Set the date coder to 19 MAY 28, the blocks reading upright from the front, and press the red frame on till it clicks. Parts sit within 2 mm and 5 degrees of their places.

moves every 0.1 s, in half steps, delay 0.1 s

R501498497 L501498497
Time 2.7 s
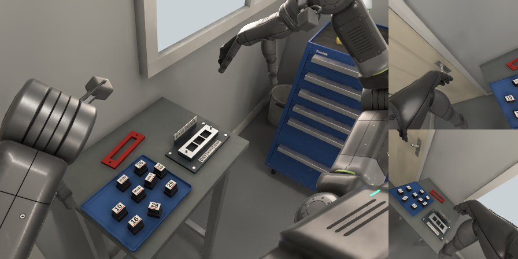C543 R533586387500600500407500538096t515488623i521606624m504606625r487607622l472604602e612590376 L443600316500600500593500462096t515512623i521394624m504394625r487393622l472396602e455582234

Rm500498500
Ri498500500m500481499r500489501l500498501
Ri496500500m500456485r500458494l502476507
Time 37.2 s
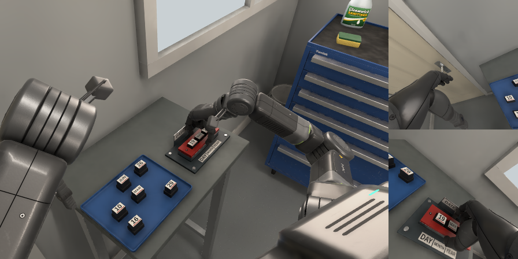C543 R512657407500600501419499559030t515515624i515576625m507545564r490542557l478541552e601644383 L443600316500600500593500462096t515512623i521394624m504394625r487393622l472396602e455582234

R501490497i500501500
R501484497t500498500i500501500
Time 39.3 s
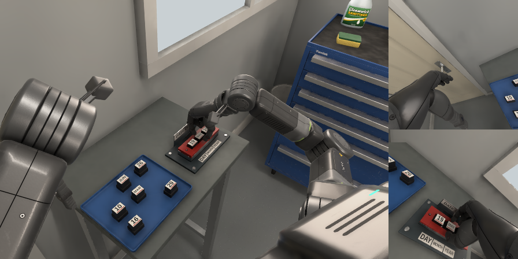C543 R512654407500600500419500558014t515525624i515566625m506543574r490540565l479539559e600642384 L443600316500600500593500462096t515512623i521394624m504394625r487393622l472396602e455582234

R501514497t500499500i500501500m500500501r500500501l499500500
R501518497t500504500i500497500m500500499r499500500l500500499
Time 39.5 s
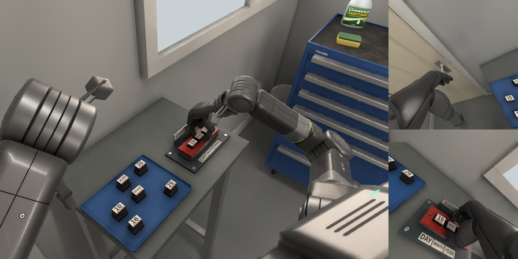C543 R512655407500600500419500558015t515526624i515566625m506544573r490540565l479539559e600643383 L443600316500600500593500462096t515512623i521394624m504394625r487393622l472396602e455582234

R502524499t501505499i501495499m500500497r500500497l501501498
R502530499r500500497
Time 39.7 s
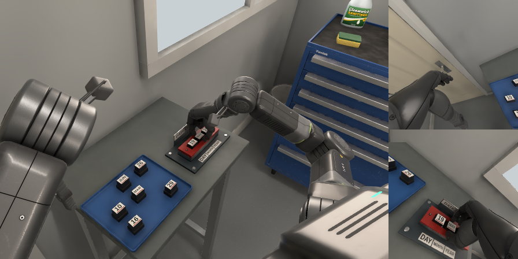C543 R512655407499600501419499558014t515526623i515566625m507544574r490540565l478539559e600643383 L443600316500600500593500462096t515512623i521394624m504394625r487393622l472396602e455582234

R502534499m500500497r500500497l501500497
R502536499m500500497r500500497l500500498
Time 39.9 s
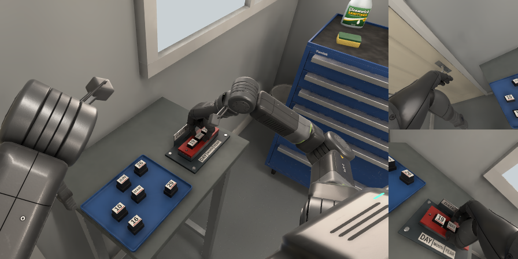C543 R512655407499600501419498558014t515526623i515566625m507544571r490540563l479540557e600644383 L444600315500600500593500462096t515512623i521394624m504394625r487393622l472396602e455582234

hold
Rm500500497r500501497l500501498
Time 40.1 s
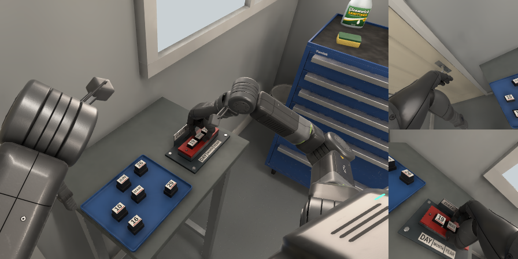C543 R512655407498600501419498558014t515526623i515566625m507544569r490540561l479540555e601644383 L444600315500600500593500462096t515512623i521394624m504394625r487393622l472396602e455582234

hold
Rm500500497l500501498
R501532497t500505500r500501499
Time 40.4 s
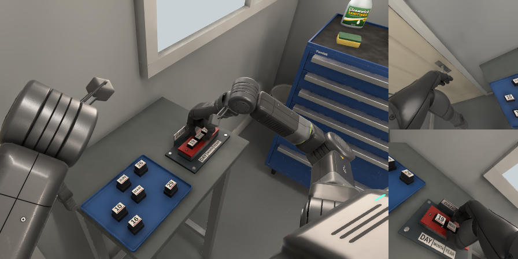C543 R512655407499600501419498558014t515526623i515566624m507544566r490541559l478541553e600644383 L444600315500600500593500462096t515512623i521394624m504394625r487393622l472396602e455582234

R501522497t500499501i500502501m500500501r500500501l500500501
R501508497t500487502i500514502m500500506r500498503l501499504
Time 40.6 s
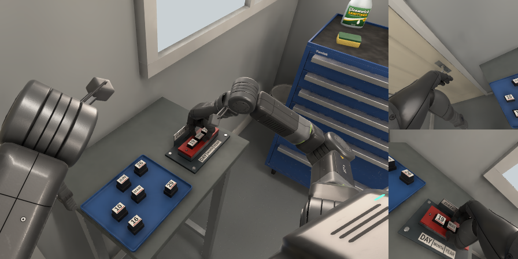C543 R512655407499600501419499558014t515526623i515566625m507544565r490541558l478541553e600644383 L444600315500600500593500462096t515512623i521394624m504394625r487393622l472396602e455582234

R502494499t500478501i500523501m500499508r500499506l500499503
R501480497t500476500i500525500m500500503l501498504
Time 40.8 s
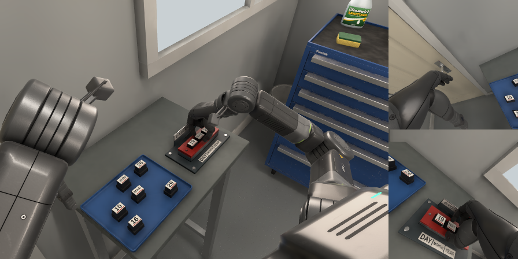C543 R512655407500600500419500558029t515515625i515576626m507543571r490540562l479540556e600643383 L443600316500600500593500462096t515512623i521394624m504394625r487393622l472396602e455582234

R500460496t500487500i500518499m499500504r500501503
R501440493t500496500i500505500r500500502l501499502
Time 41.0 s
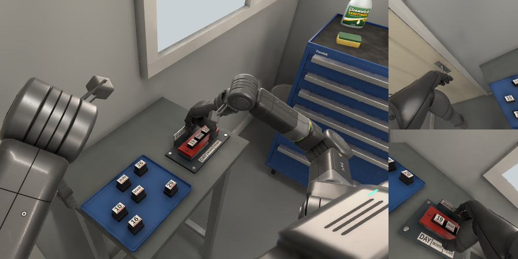C543 R512653407500600499419500558047t515505624i515589625m507543571r490540564l479539557e600642384 L443600316500600500593500462096t515512623i521394624m504394625r487393622l472396602e455582234

R511422489i500499500r500500502l500500502
R522408484
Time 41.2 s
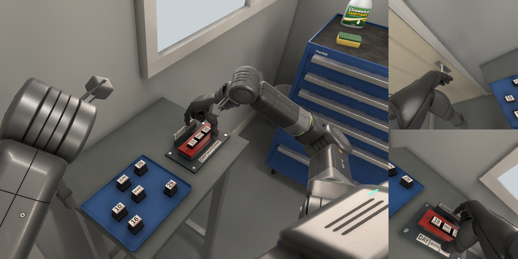C543 R512646407500600500419500558050t515503625i515592625m506543574r490540565l479539558e599639385 L443600316500600500593500462096t515512623i521394624m504394625r487393622l472396602e455582234

R531416476
R536430472
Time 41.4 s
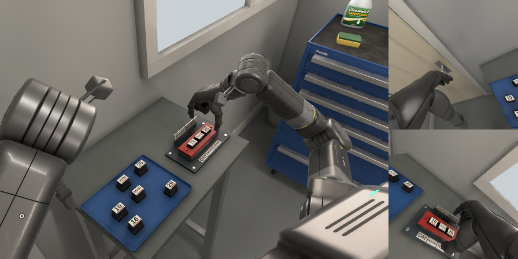C543 R515636405500600500419500558049t515503624i515590625m506543574r490540566l479539560e598635387 L443600316500600500593500462096t515512623i521394624m504394625r487393622l472396602e455582234

R529454477
R518472486
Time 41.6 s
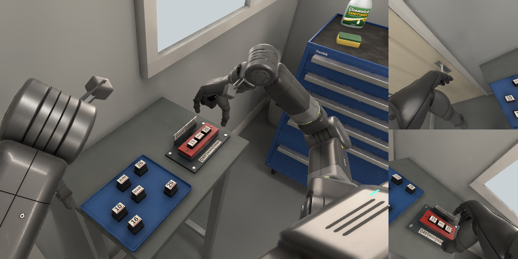C543 R518630402500600500419500558049t515503624i515590625m506543574r490540566l479539560e597633388 L443600316500600500593500462096t515512623i521394624m504394625r487393622l472396602e455582234

R508486492
hold
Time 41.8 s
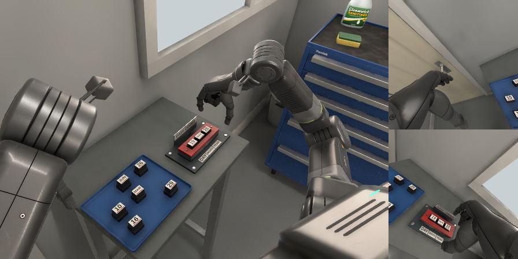C543 R520628401500600500419500558049t515503624i515590625m506543574r490540566l479539560e597632388 L443600316500600500593500462096t515512623i521394624m504394625r487393622l472396602e455582234

R501498497
hold
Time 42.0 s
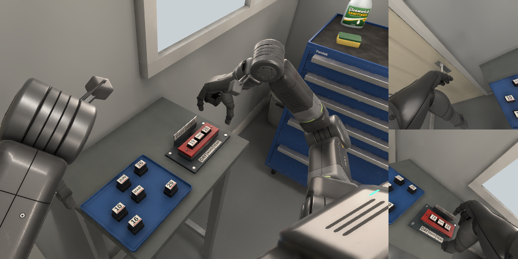C543 R520628401500600500419500558049t515503624i515590625m506543574r490540566l479539560e597632388 L443600316500600500593500462096t515512623i521394624m504394625r487393622l472396602e455582234

hold
hold
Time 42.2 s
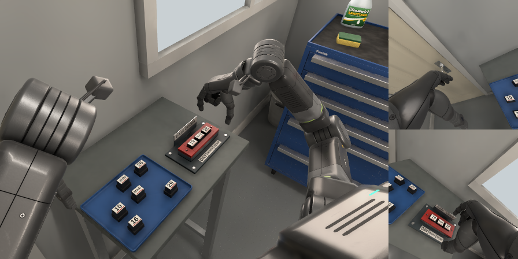C543 R520628401500600500419500558049t515503624i515590625m506543574r490540566l479539560e597632388 L443600316500600500593500462096t515512623i521394624m504394625r487393622l472396602e455582234

hold
hold
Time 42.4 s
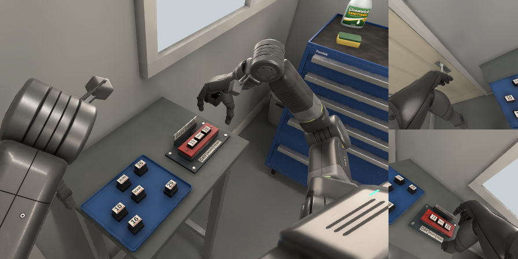C543 R520628401500600500419500558049t515503624i515590625m506543574r490540566l479539560e597632388 L443600316500600500593500462096t515512623i521394624m504394625r487393622l472396602e455582234

hold
hold
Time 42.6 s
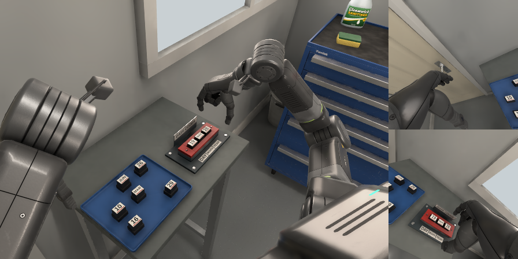C543 R520628401500600500419500558049t515503624i515590625m506543574r490540566l479539560e597632388 L443600316500600500593500462096t515512623i521394624m504394625r487393622l472396602e455582234

done
